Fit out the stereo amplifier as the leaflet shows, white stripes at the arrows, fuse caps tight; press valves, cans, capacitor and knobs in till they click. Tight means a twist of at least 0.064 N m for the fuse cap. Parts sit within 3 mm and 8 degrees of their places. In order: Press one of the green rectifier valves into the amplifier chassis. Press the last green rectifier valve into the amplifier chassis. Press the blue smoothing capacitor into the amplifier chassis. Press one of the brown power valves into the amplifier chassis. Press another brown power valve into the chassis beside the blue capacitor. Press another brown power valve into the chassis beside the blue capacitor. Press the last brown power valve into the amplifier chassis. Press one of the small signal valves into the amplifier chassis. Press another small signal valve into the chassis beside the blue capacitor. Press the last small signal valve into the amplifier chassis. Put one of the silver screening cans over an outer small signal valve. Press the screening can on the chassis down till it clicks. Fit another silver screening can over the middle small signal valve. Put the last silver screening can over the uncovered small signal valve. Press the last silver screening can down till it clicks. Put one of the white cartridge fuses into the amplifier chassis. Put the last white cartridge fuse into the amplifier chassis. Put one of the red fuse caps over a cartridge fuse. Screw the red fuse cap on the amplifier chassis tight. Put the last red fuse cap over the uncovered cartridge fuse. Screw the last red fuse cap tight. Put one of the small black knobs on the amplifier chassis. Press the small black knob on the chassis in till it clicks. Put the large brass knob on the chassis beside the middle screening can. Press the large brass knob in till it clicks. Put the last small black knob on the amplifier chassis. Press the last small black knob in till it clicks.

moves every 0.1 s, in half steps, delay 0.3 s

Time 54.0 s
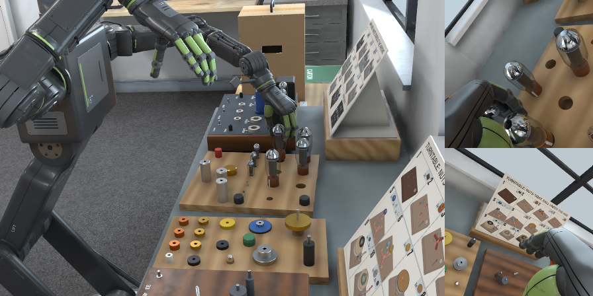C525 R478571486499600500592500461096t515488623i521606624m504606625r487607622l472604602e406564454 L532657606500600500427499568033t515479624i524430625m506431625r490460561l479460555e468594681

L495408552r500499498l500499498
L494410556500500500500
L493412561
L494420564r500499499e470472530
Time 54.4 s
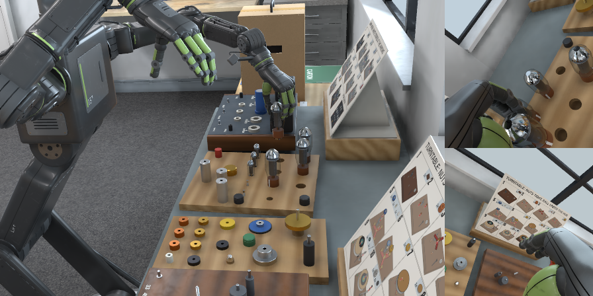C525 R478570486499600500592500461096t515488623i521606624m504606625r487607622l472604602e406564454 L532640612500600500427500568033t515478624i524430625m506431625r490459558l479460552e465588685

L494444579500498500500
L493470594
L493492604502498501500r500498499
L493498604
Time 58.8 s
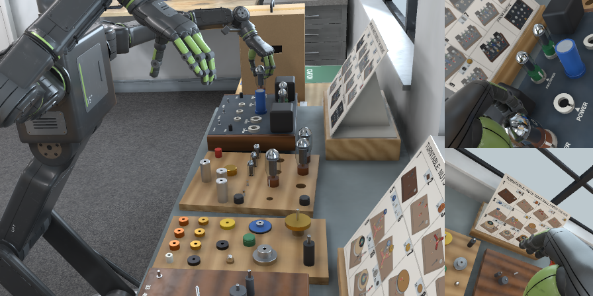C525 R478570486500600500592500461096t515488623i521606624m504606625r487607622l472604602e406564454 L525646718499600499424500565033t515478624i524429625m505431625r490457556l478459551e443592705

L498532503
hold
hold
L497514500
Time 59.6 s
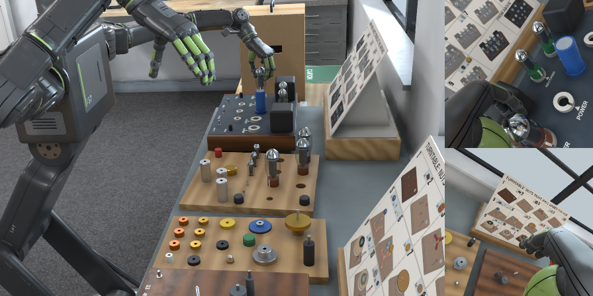C525 R478570485500600500592500461096t515488623i521606624m504606625r487607622l472604602e406564454 L525647718499600499424500565033t514478624i524430625m505431625r490457556l478459551e443593704

Lt503474493i498514497m500513496
L496502499t501491498i499505499m500504499
L497498500t500501500i500499500m500499500
L497492500t500503500i500497500m500497500
L496470499t500504500i500495500m500495500
L496446499t500511500i500488500m500488500r500502504l500500503
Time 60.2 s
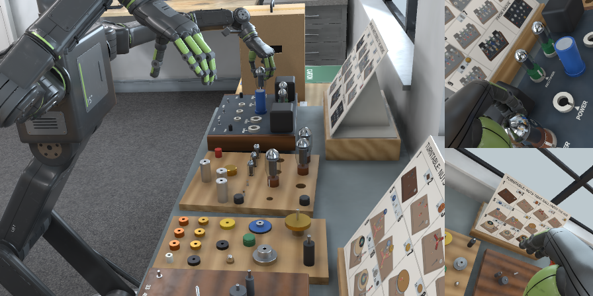C525 R478570486499600500592500461096t515488623i521606624m504606625r487607622l472604602e406564454 L525647718498600499424499565035t514479624i523429625m505430625r490457556l478459551e443592704

L497420498t500508500i500491500m501490500l500501503
L497408490i500495500m501494500r500502507l501502506
L503426460503504500500r500501504l500501503
L508456428503508500500t501500500r500500504l500500503
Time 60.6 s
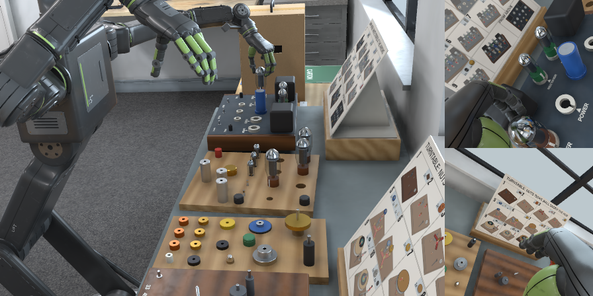C525 R478570486499600499592500461096t515488623i521606624m504606625r487607622l472604602e406564454 L525642718498600499424499565046t514484624i524422626m505424625r490457557l478459552e442590705

L512486406500510500500r500500502l500500502e492490501
L513506399500510500500r500500502
L512514393500510500500r500500502
L511514395498510499500l500500501
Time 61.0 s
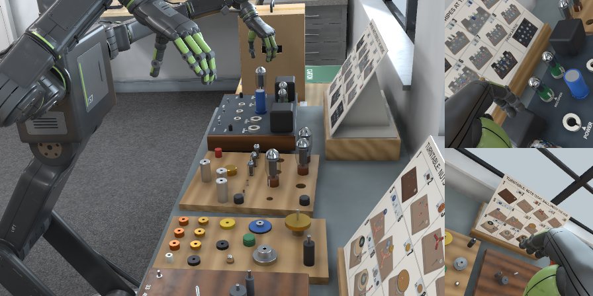C525 R478570486499600499592500461096t515488623i521606624m504606625r487607622l472604602e406564454 L526627710498600500426499567057t514489624i524417626m506418625r490459563l478460557e441587706

L512514393498512499500r500501501
L514514394498512499500
L512514396498510499500
L514514394498510499500e534498476
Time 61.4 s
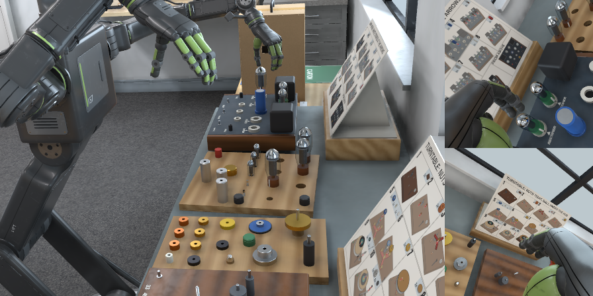C525 R478570486499600500592500461096t515488623i521606624m504606625r487607622l472604602e406564454 L530630688498600500431499573057t515489624i524417626m506418625r490459566l478461558e442586705

L512514396500510500500
L514512394501510498500
L512514396500510497500
L512514396498510499500
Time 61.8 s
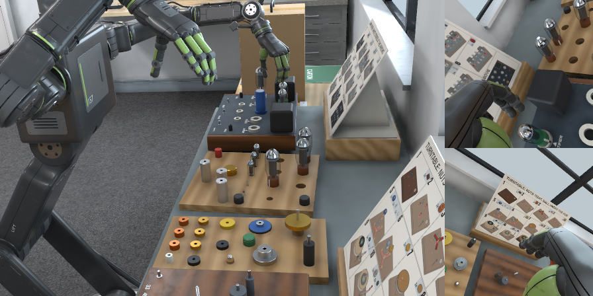C525 R478570486499600499592500461096t515488623i521606624m504606625r487607622l472604602e406564454 L533634665498600499437499578057t515489624i524417626m506418625r490460566l478460559e448587701

L512514396500512500500e548500451
L514514397500512500500e547500446
L514514397500510497500e547502443
L512516396500510497500e548508438
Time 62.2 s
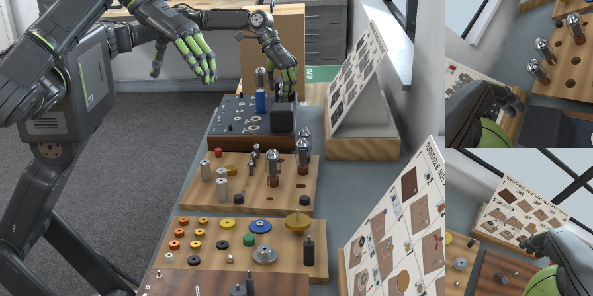C525 R478570486499600500592500461096t515488623i521606624m504606625r487607622l472604602e406564454 L537637642499600500444500583057t515489624i524417626m506418625r490460566l478460559e458588694

L514512397498510499500e547506433
L512514396500510500500e543506425
L514512397500510497500e542506419
L513514401500510497500
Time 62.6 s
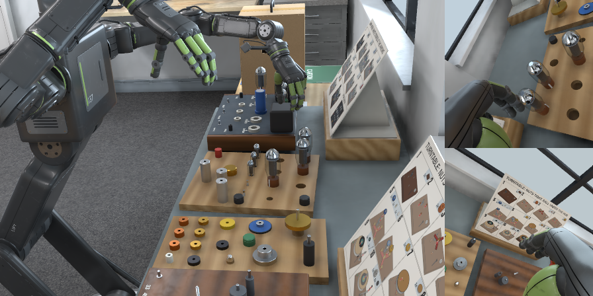C525 R478571486499600500592500461096t515488623i521606624m504606625r487607622l472604602e406564454 L541641616499600500452500588057t515489624i524417626m506418625r490460566l478460559e471589677

L510512412498508499500
L509508426498508499500
L506506446
L502504468500504500500
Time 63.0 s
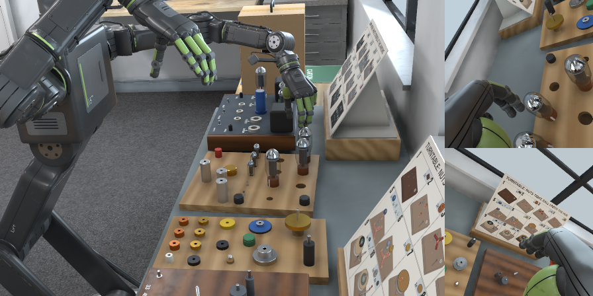C525 R478570485499600500592500461096t515488623i521606624m504606625r487607622l472604602e406564454 L545645594500600500458500591057t515489624i524417626m506418625r490460566l478460559e478591660

L501500486
hold
hold
hold
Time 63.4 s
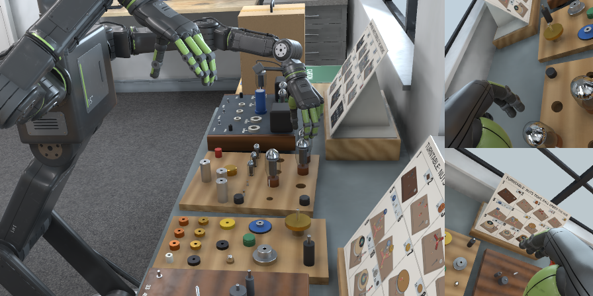C525 R478571485499600500592500461096t515488623i521606624m504606625r487607622l472604602e406564454 L546646584499600500462500592057t515489624i524417626m506418625r490460566l478460559e480592653

hold
hold
L498498506
hold
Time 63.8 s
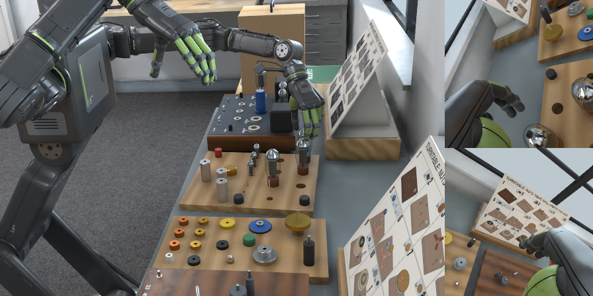C525 R478570485499600500592500461096t515488623i521606624m504606625r487607622l472604602e406564454 L547646583500600500462500593057t515489624i524417626m506418625r490460566l478460559e481592652

L498498506
hold
hold
L499506502
L499518502
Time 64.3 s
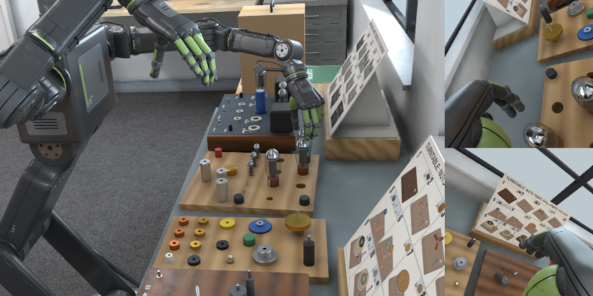C525 R478571485499600500592500461096t515488623i521606624m504606625r487607622l472604602e406564454 L547646584500600500462500593057t515489624i524417626m506418625r490460566l478460559e480592652

L497534500
L499544502
L499546502e501520488
L499540502
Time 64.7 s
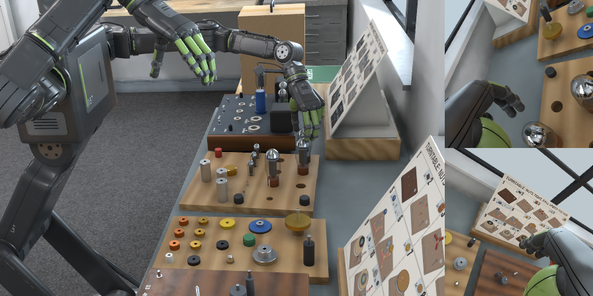C525 R478571485499600500592500461096t515488623i521606624m504606625r487607622l472604602e406564454 L547649583499600500462500593057t515489624i524417626m506418625r490460566l478460559e480595651

L499526502500500497500
L497514500
hold
hold
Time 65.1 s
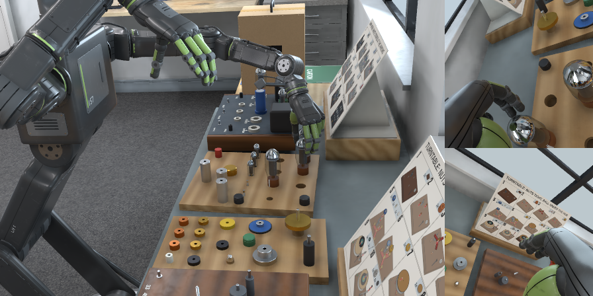C525 R478571485499600500592500461096t515488623i521606624m504606625r487607622l472604602e406565455 L547658583499600500462500593057t515489624i524417626m506418625r490460566l478460559e480598650

hold
Lt500495500i500505500m500505500
hold
Lt500495500i500505500m500505500
Lt500496500i500505500m500505500
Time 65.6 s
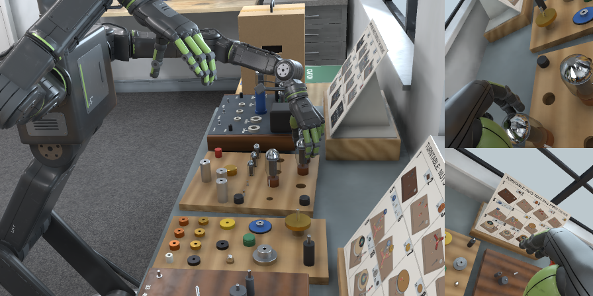C525 R478570485499600500592500461096t515488623i521606624m504606625r487607622l472604602e406565455 L547660583500600500462500593056t515489624i524418626m506418625r490460566l478460559e480599650

Lt500496500i500505500m500505500
Lt500496500i500506500m500505500
Lt500496500i500506500m500505500
Lt500496500i500506500m500505500
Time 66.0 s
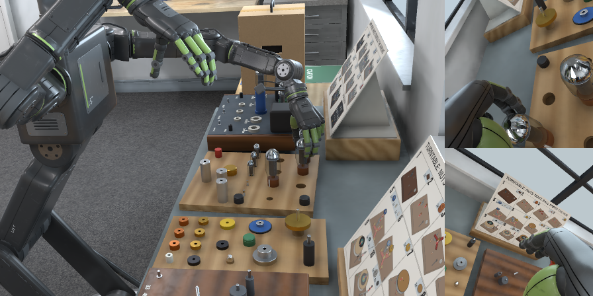C525 R478571485499600500592500461096t515488623i521606624m504606625r487607622l472604602e406565455 L547660583500600500462500593043t515483624i524425626m506425625r490460566l478460559e480599650

Lt500501500i500500499m500505500
Lt500496499i500504499m500502499
Lt501483497i499509498m500506498r500499498l501500499
Lt502476495i499512498m500508497r500500497l501500497
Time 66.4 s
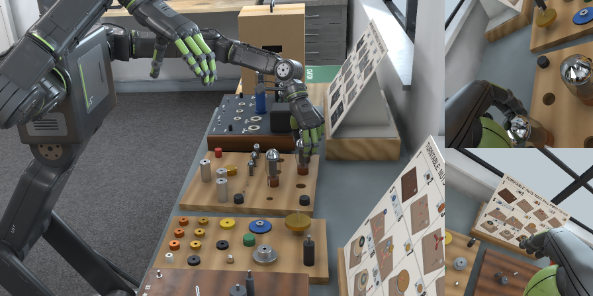C525 R478571485499600500592500461096t515488623i521606624m504606625r487607622l472604602e406565455 L547660583500600500462500593037t515481624i524429626m506430626r490460566l478460559e480599650

L498492503t502478495m500509497
L498484503t502478495i498513497m499510497r500500497
L498466503t502479495r500500497l500500498
L497446508l501499498
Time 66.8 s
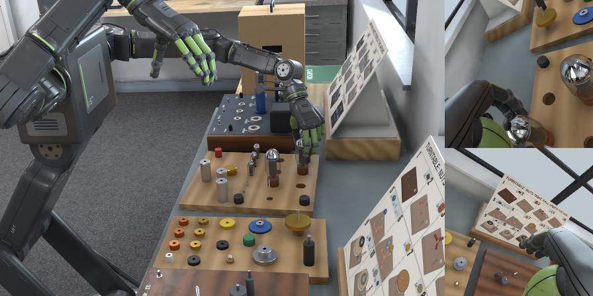C525 R478571485499600500592500461096t515488623i521606624m504606625r487607622l472604602e406565455 L547660583500600500462500593034t515479624i524430626m506431625r491460564l479460557e480599650

L495422516500498500500r500500497l501499498
L490406533500494500500l500499498
L489398544500490500500r499500497l500500498e487440546
L488398554500488500500t502477494m500510496r499499498l500500498
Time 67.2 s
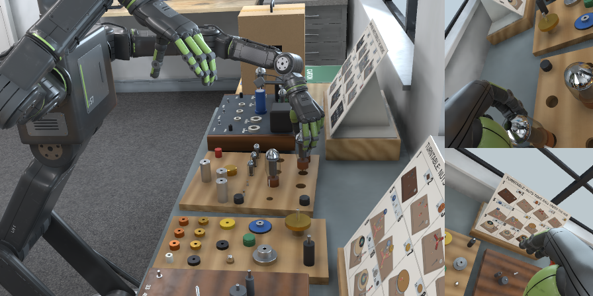C525 R478571485499600500592500461096t515488623i521606624m504606625r487607622l472604602e406565455 L547654584501600500462500593034t515480624i524430626m506432625r491460561l479460555e480596652

L484416566500488500500t503474493i498515496m500511496l500499498
L479444585499484502500t503471491i498516495m500513495r500499499
L479468602500480503500t503470491i498517495r500499499
L478482610500478500500r500499499e456488580
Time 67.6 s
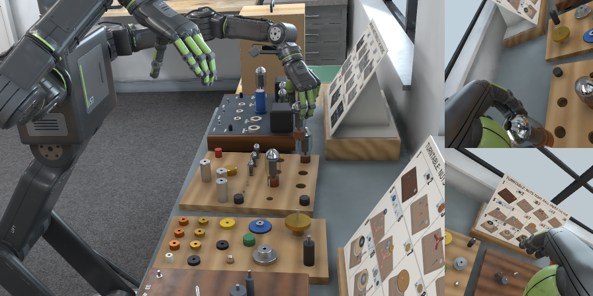C525 R478570485499600500592500461096t515488623i521606624m504606625r487607622l472604602e406565455 L545631594501600500455500589034t515479624i524430626m506432625r490460558l479459552e476582665

L475488610500478500500r500499499e450492578
L475490610500478500500e446498572
L475492610502478501500e445500564
L477490608500478500500e441500560
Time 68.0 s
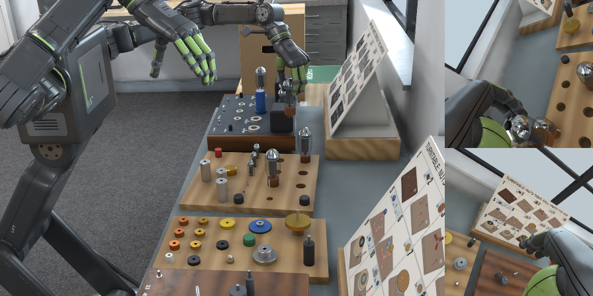C525 R478570486499600500592500461096t515488623i521606624m504606625r487607622l472604602e406564454 L540624616501600500442500582033t515479624i523430626m506432625r490458556l478458551e466579683

L475490610500476500500
L475490610500476500500
L475490610502478501500
L477490608500478503500
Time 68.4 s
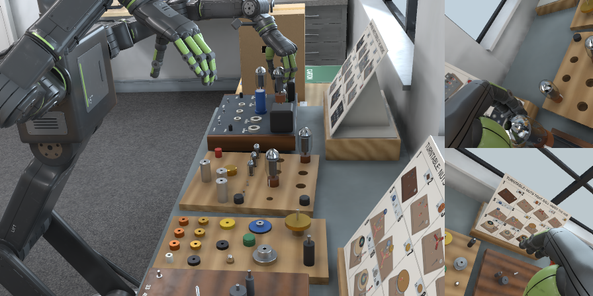C525 R478571486499600500592500461096t515488623i521606624m504606625r487607622l472604602e406564454 L536623636501600500431500572033t515479624i523430626m506432625r490458556l478458551e456580694

L477490608500478500500
L477490608500478500500
L477496608500478500500
L478504607502478501500
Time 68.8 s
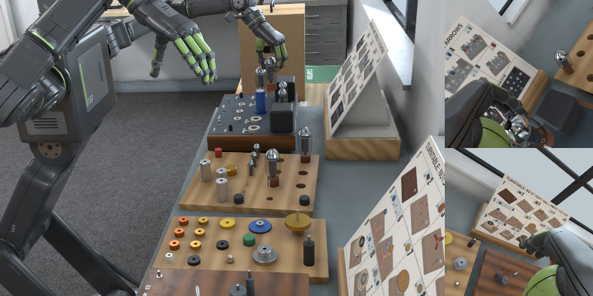C525 R478570486499600500592500461096t515488623i521606624m504606625r487607622l472604602e406564454 L530621660500600500419500559033t515479624i523430626m506432625r490458556l478458551e443582704

L480530591502480501500
L483564571500484500500
L488582551500490500500
L492574537500492500500
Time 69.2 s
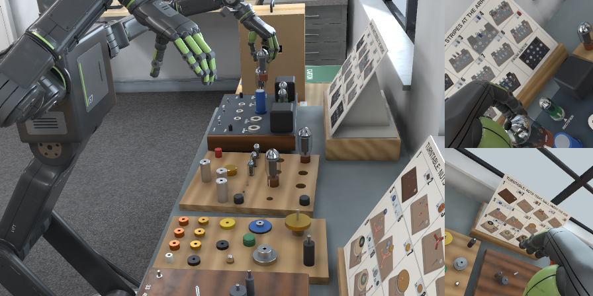C525 R478570486499600500592500461096t515488623i521606624m504606625r487607622l472604602e406564454 L526621684500600500411500545033t515479624i523430626m506432625r490458556l478458551e432585710

L494556524500494500500
L495534514t502477494i499513496m500510496r499499499
L495516506501498498500t502479495i499513497m500509497
L496504502
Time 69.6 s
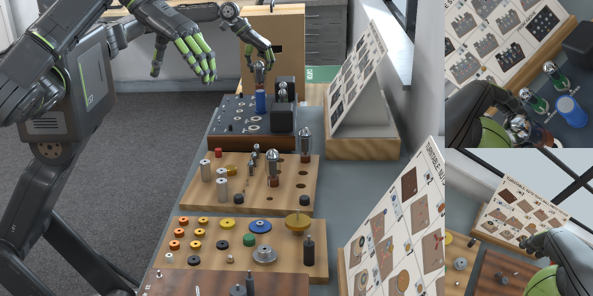C525 R478570486499600499592500461096t515488623i521606624m504606625r487607622l472604602e406564454 L523637697500600500407500536033t515479624i523430626m506432625r490458556l478458551e427588712

Lr500499500
hold
hold
hold
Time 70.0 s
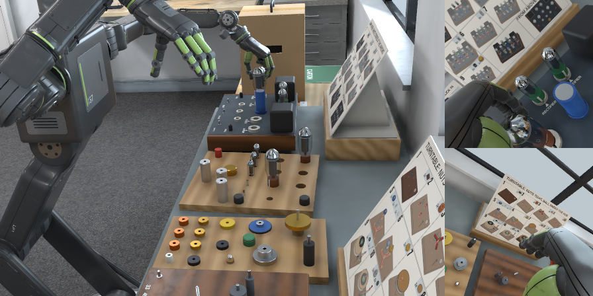C525 R478570486499600500592500461096t515488623i521606624m504606625r487607622l472604602e406564454 L522642699500600500406500534034t515480624i524430626m506432625r489457556l478458551e426589712

hold
L499496494
L498496493
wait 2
L498500499499496502500
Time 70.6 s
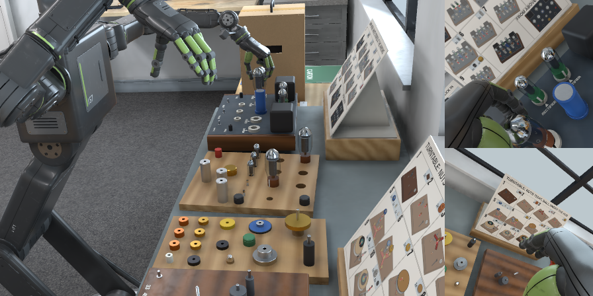C525 R478570486499600500592500461096t515488623i521606624m504606625r487607622l472604602e406564454 L522642699500600500406500534034t515480624i524430626m506432625r490457556l478458551e426589712

L500502500499492502500t503475493i498514496m500510496
L500504500499492502500t503474493m500511496
L498504499
L498506499
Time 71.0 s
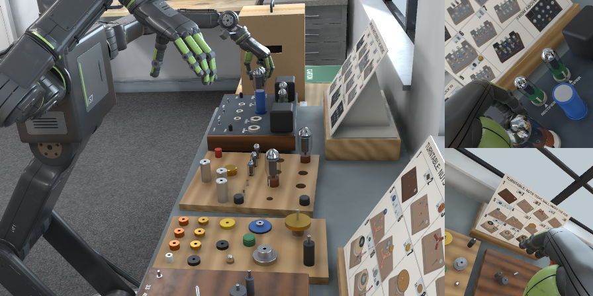C525 R478570486499600500592500461096t515488623i521606624m504606625r487607622l472604602e406564454 L522643699499600500405499532034t515480624i524430626m506432625r490457556l478458551e426589712

L498508499
L497510500
L496510499
L496512499t503472492i498515496
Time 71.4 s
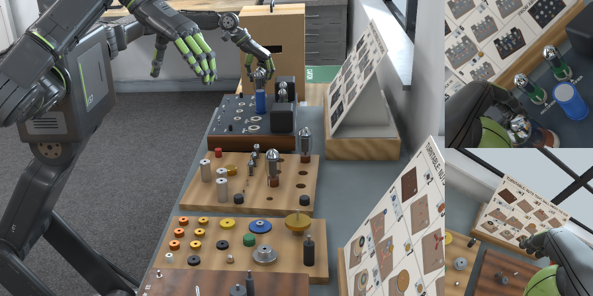C525 R478570486499600500592500461096t515488623i521606624m504606625r487607622l472604602e406564454 L523645699499600499405499530033t515479624i524430626m506432625r490457556l478458551e426589712

L496516499t504469490i498517495m499513495
L494520501t504466488i497519494m499515494
L493524502t504465488
L493526502
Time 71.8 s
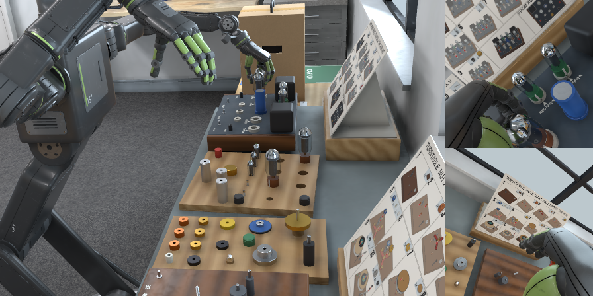C525 R478570486499600500592500461096t515488623i521606624m504606625r487607622l472604602e406564454 L523646699500600499405500530033t515479624i524430626m506432625r490457556l478458551e426589712

L495530504
hold
hold
L494512501
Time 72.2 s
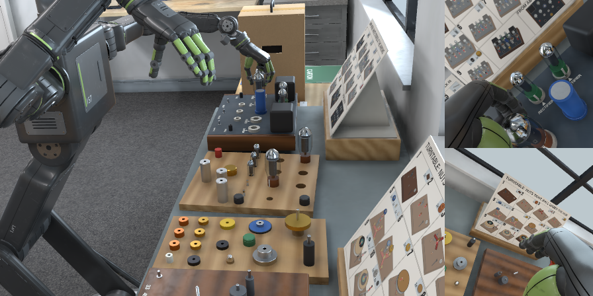C525 R478570485500600500592500461096t515488623i521606624m504606625r487607622l472604602e406564454 L522648698500600499405501530033t514479624i523431625m505432625r490457556l478458551e426589712

L494502501
L496502502m500516494
hold
hold
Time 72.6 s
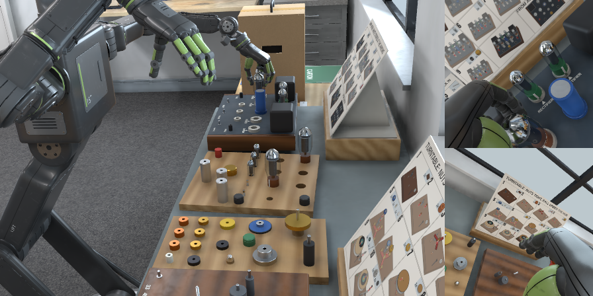C525 R478570486499600500592500461096t515488623i521606624m504606625r487607622l472604602e406564454 L522647699500600499405500530033t514479624i523430625m505432625r490457556l478458551e426589712

L496502499t503473492i499515496m500512495
L496500499t501491499i500505499m500504499
L496496499t500501500i500499500m500499500
L496488499t500503500i499497500m500497500
L496466499t500505500i499495500m500495500
L496442499t500511500i500488500m500487500r500502503l500502504
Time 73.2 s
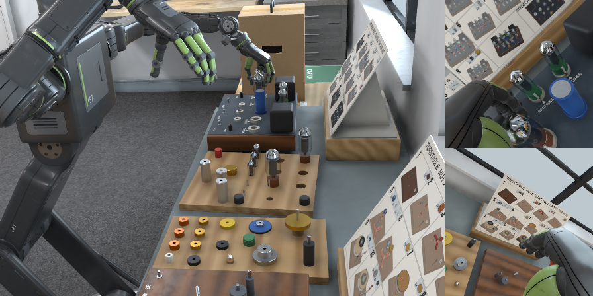C525 R478570486499600500592500461096t515488623i521606624m504606625r487607622l472604602e406564454 L523647699499600499405499530035t514480624i524429626m506431625r490457556l478458551e426589712

L497418498t501508500l500501503
L497408490500498500500t501504500i500494500m501493500r500502507l501502506
L500426457500492500500r500500504l501501504
L500460422500486500500t500499500i500501500r500500503l500500503
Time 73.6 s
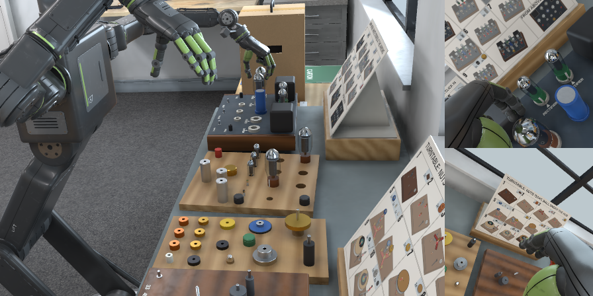C525 R478570486499600499592500461096t515488623i521606624m504606625r487607622l472604602e406564454 L522636699499600499405499530056t515489624i523418626m506419625r490459558l478460554e425588712

L500490399500484500500r500500502l500500502
L498508392500482500500r500500502
L497516389500482500500r500500502
L497516389500482500500r500500502l501500501e543492480
